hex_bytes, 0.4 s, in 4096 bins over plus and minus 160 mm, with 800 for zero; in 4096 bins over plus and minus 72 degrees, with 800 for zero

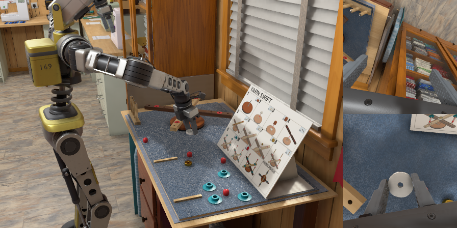R 69 677 1439, 24 96 17, 58 0 -81, 40. L -334 341 2002, 23 97 11, -43 0 90, 110. Base. Camera 778, -1 39 92, 100 2 0

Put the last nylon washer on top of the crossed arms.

A5840B7BF8078057DFFF7800800800800800800000800800800
